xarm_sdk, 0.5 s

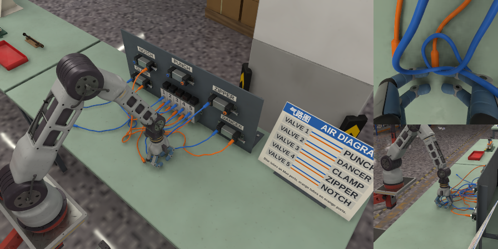R 766 -140 1, -1 -8 -100, 100 -7 0, 20, tips 18 -18 130, 18 18 130, -18 18 130, -18 -18 130. Base. Camera 278 -740 1089, 50 45 -74, 65 -76 -2
arm.set_servo_cartesian([765.9, -140.5, 0.7, -180.0, 4.8, 85.9])
arm.set_gripper_position(134)
arm.move_thumb(18.5, -18.3, 130.3)
arm.move_index(18.4, 17.6, 130.5)
arm.move_middle(-18.4, 18.0, 130.4)
arm.move_ring(-18.4, -17.9, 130.4)
base.move(0.0, 0.0, 0.0)

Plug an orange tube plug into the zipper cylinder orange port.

arm.set_servo_cartesian([767.3, -111.2, 0.8, -180.0, 4.8, 85.9])
arm.set_gripper_position(139)
arm.move_index(18.4, 18.6, 130.4)
arm.move_middle(-18.4, 18.1, 130.3)
base.move(0.1, 0.0, 0.0)
